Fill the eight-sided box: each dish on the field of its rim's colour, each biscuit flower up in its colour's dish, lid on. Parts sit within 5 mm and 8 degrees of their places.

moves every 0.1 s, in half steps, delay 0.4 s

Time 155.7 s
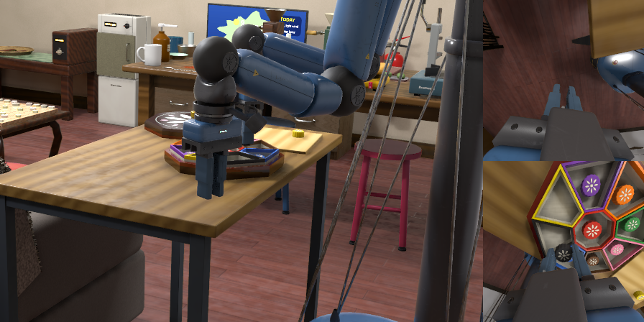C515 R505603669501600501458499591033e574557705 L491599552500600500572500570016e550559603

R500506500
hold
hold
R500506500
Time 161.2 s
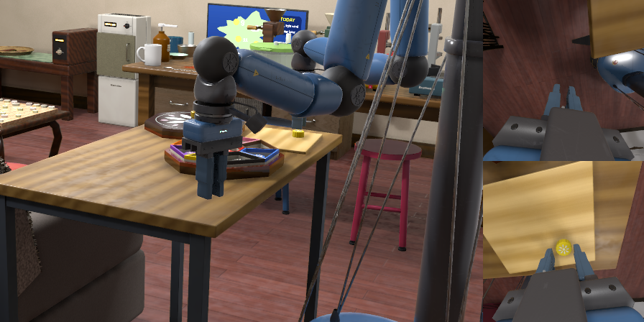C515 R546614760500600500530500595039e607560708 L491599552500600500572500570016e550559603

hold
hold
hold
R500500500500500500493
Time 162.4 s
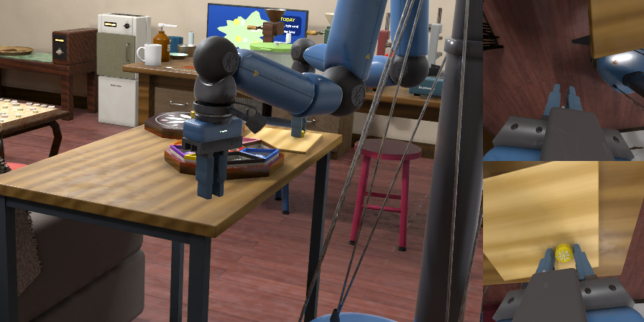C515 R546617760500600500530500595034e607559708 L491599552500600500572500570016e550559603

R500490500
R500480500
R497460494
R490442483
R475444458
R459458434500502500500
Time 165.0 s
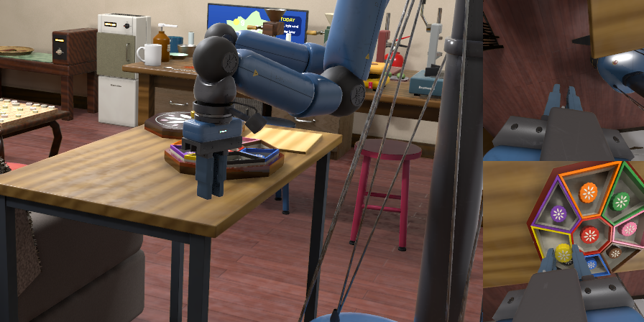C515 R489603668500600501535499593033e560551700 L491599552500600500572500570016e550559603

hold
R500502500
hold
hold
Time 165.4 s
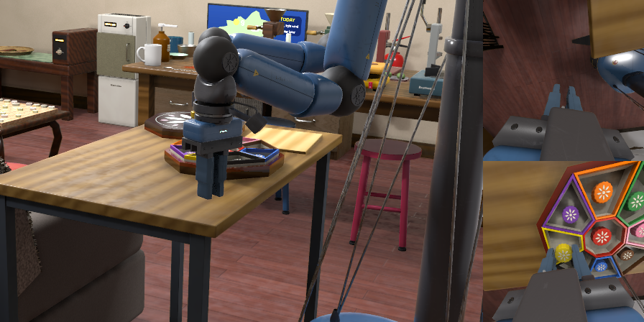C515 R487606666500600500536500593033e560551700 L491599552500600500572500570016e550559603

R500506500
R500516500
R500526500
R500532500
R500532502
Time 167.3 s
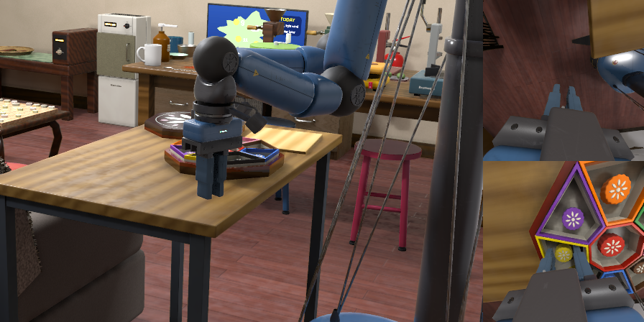C515 R487615666500600500536500593039e559551700 L491599552500600500572500570016e550559603

R495444529
R494456553500498500500
R489476586
R486492610500496498500
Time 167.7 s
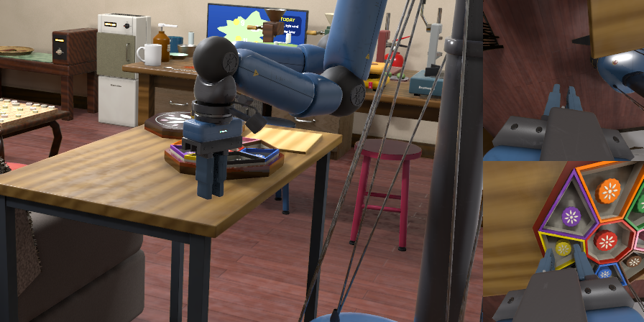C515 R487606668500600500535500593039e560551700 L491599552500600500572500570016e550559603

R483500623500494500500
R483500625502494500500
R483500625502496500500
R481500625500496500500
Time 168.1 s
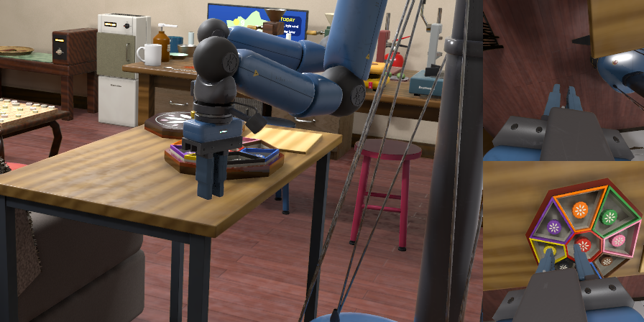C515 R484601688500600499533501594039e561553707 L491599552500600500572500570016e550559603

R481500625500496500500
R481500625502494500500
R484500627502494500500
R483498625502496500500
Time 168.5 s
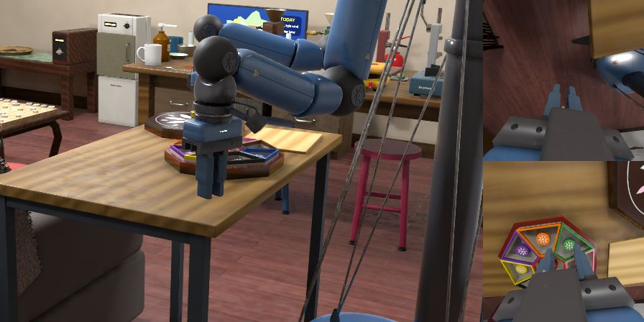C515 R481601712500600499530501595039e560553716 L491599552500600500572500570016e550559603

R483498625502496502500
R481498625502496502500
R483500621502496500500
R484500612500496500500
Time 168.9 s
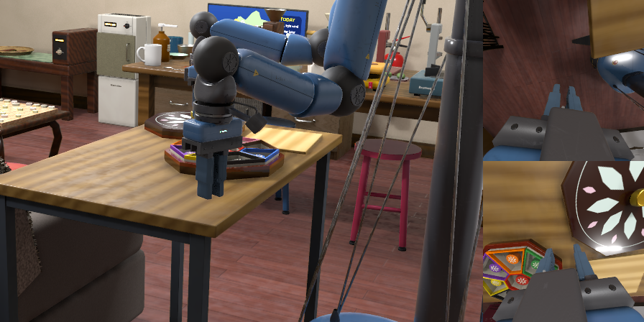C515 R477601739501600499526501596039e555550725 L491599552500600500572500570016e550559603

R487498588500496500500
R491498561
R495502531
R499504510
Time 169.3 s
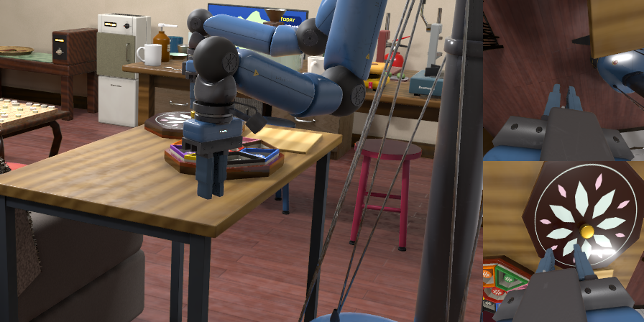C515 R473601766500600499523501597039e547544737 L491599552500600500572500570016e550559603

R500506500
hold
R500502498
hold
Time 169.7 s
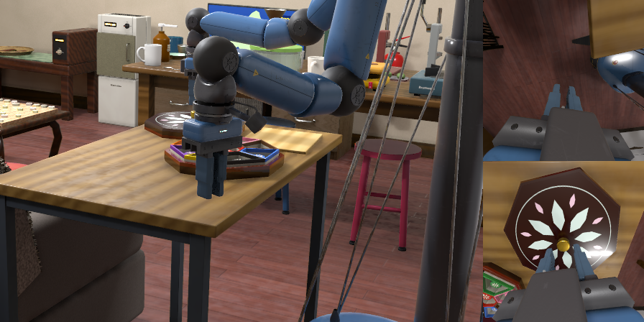C515 R472602774500600499522500597039e544540741 L491599552500600500572500570016e550559603

R500500500
hold
R500500500
R500510500
R500522500500498500500
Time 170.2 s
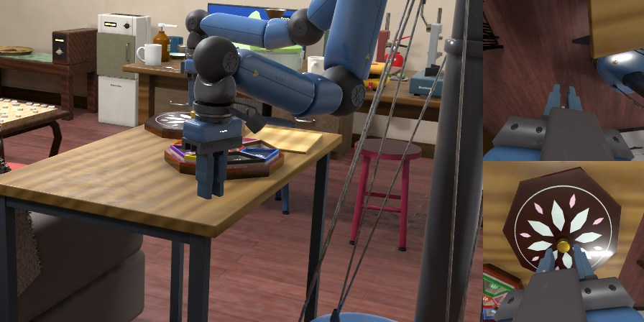C515 R472603774500600500522500597039e544540741 L491599552500600500572500570016e550559603

R500530500
R500534500
R500530500
R500520500
R500508500
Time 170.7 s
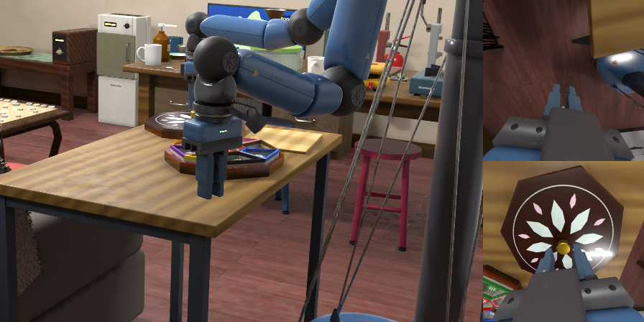C515 R472606774500600500522500598039e544540741 L491599552500600500572500570016e550559603

hold
hold
R500500500500500500461
hold
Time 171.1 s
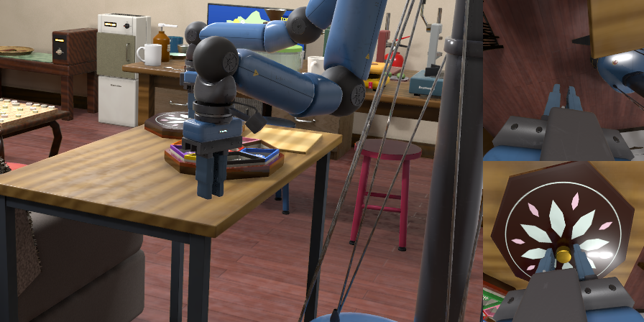C515 R472612774500600500521500598039e543539742 L491599552500600500572500570016e550559603

hold
hold
hold
hold
R502494500
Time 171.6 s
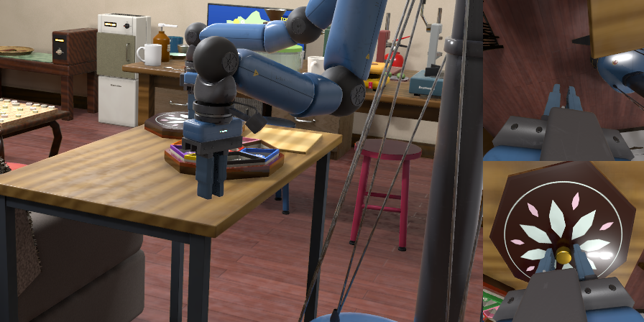C515 R472612774500600500521500598029e543539742 L491599552500600500572500570016e550559603

R502486500
R500466498
R501444494
R504432479500502502500
R510434461
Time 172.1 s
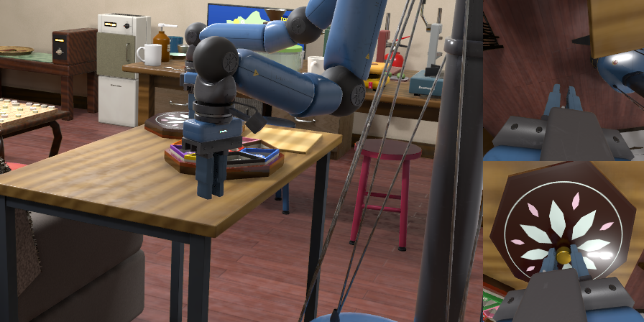C515 R472611774500600500521500598029e544540741 L491599552500600500572500570016e550559603

R517452438500502500500
R523476417500504498500
R526492407500504498500
R524496405500504500500
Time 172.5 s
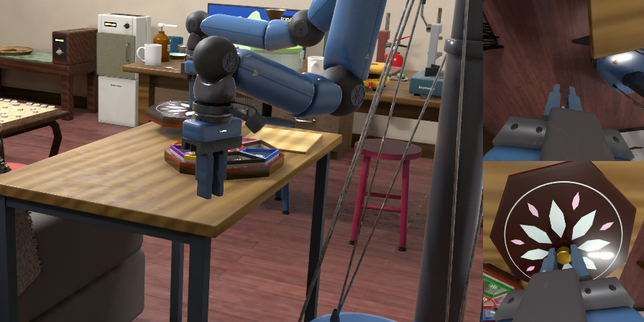C515 R473600771499600500522500597029e547543738 L491599552500600500572500570016e550559603

R524498403500504500500
R526498403500504500500
R526498405500504500500
R526498405498504500500
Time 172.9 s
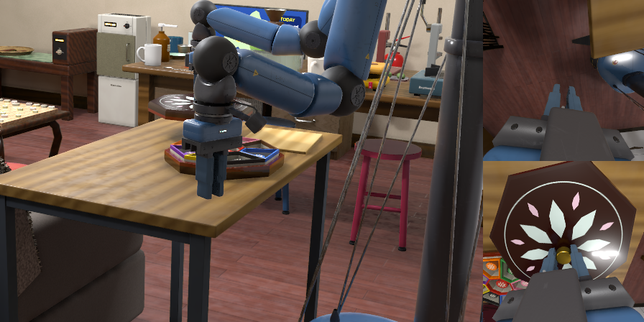C515 R478595753500600500525500597029e554549729 L491599552500600500572500570016e550559603

R526498403498504500500
R526498403500504500500
R526498405500504500500
R524498405498504500500
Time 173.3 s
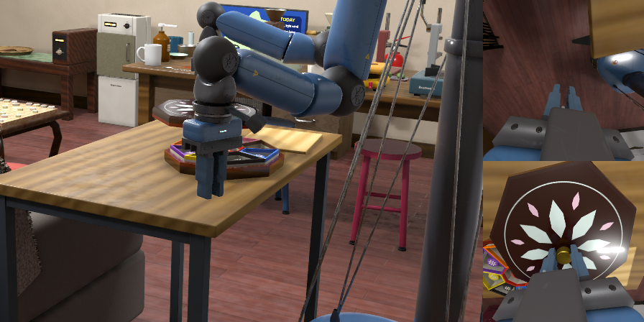C515 R483595732500600501528499596029e562553721 L491599552500600500572500570016e550559603

R524498405498504500500
R524498405500504500500
R523498415500504500500
R519498432
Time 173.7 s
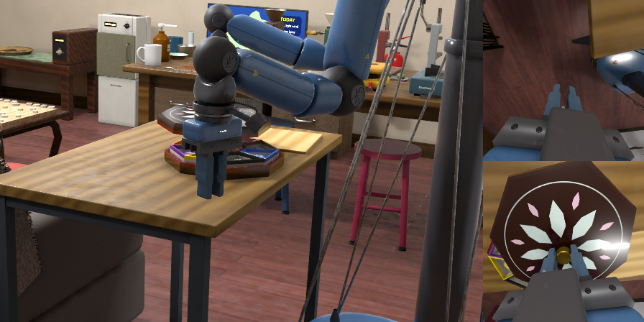C515 R489595711500600501532500595029e567556715 L491599552500600500572500570016e550559603

R513498452498502498500
R508498477
R501502492
R500510498
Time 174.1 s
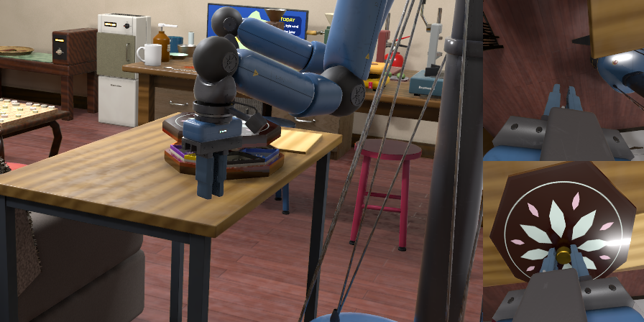C515 R494595691499600501535500594029e569556710 L491599552500600500572500570016e550559603

R500512500
R500510502
R500506502
hold
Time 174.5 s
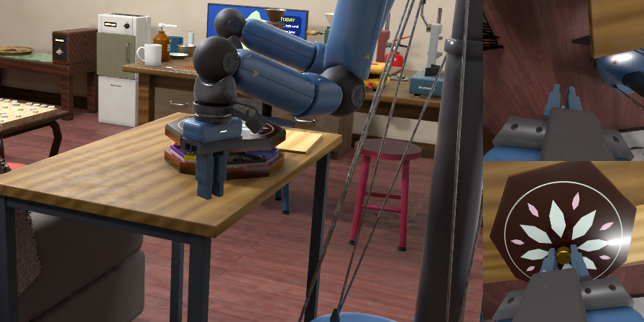C515 R495597686500600500536500593029e569556709 L491599552500600500572500570016e550559603

hold
hold
hold
hold
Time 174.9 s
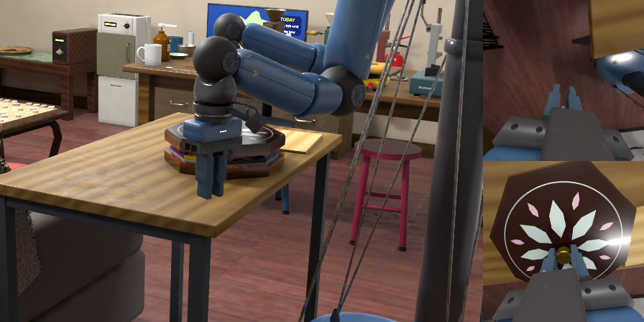C515 R495599687500600500536500593029e570556709 L491599552500600500572500570016e550559603

R502496498
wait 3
R500498500
R500504502
R500508502
R500508500
R500506500
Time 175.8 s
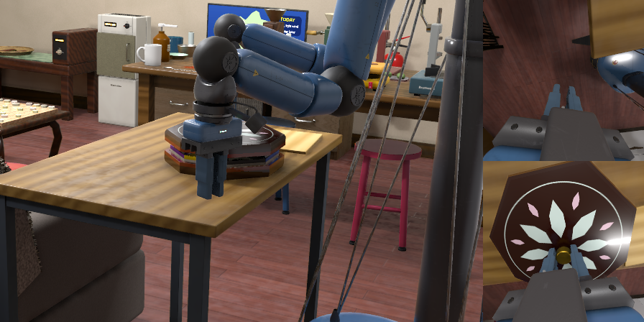C515 R495599686500600500536500593029e570556709 L491599552500600500572500570016e550559603

R502508500
R502508500
R500506500
R500504500
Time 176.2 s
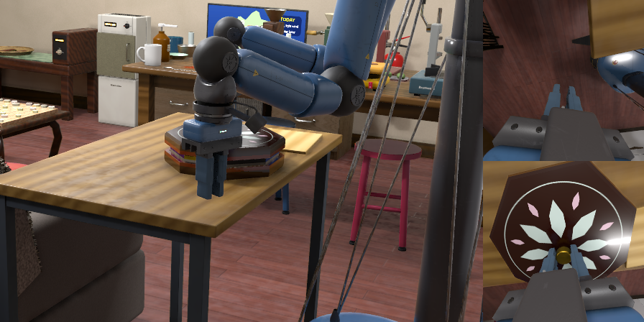C515 R495601687500600500536500593029e570556709 L491599552500600500572500570016e550559603

R500506500
R502508500
R502506500
hold
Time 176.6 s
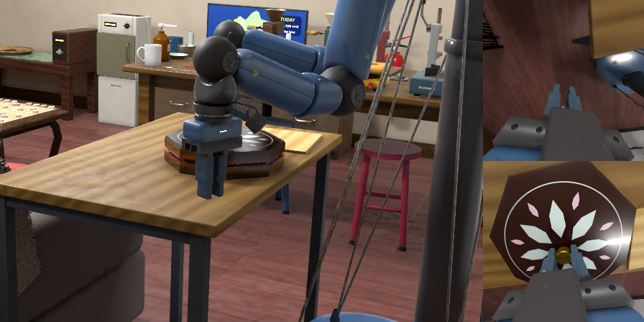C515 R495603687500600500536500593029e571556709 L491599552500600500572500570016e550559603

R500498500
hold
hold
R500500500500500502511
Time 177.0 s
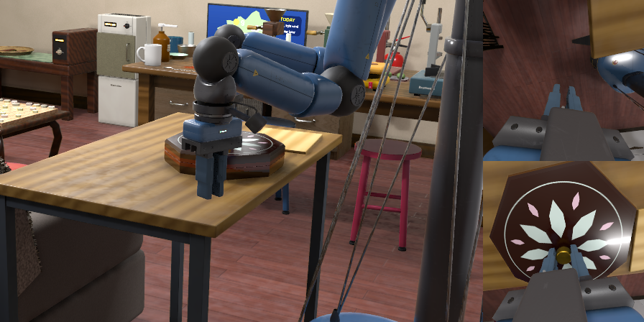C515 R495605687500600500536500593029e571557709 L491599552500600500572500570016e550559603

R500498500
hold
R500494500500500500500
R500488500
R502482500
R502466500
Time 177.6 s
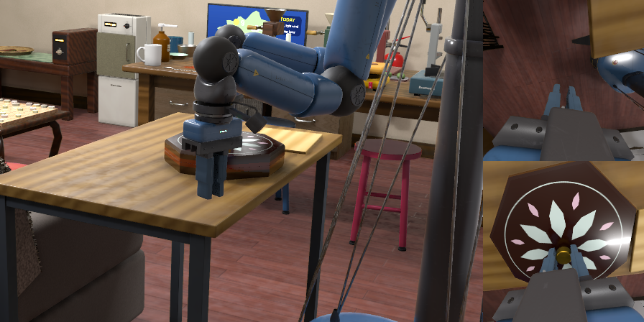C515 R495605687500600500536500593034e571557709 L491599552500600500572500570016e550559603

R508454503
R526464513
R549482527
R579494542
